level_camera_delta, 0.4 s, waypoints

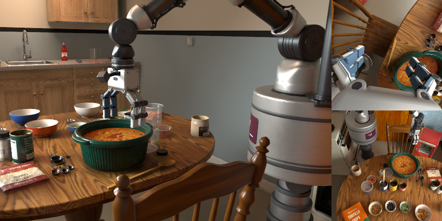R -120 252 873, 0 100 0, -71 0 70, 120. Camera 483, 0 24 97, 100 -2 0

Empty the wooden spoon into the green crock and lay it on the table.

done
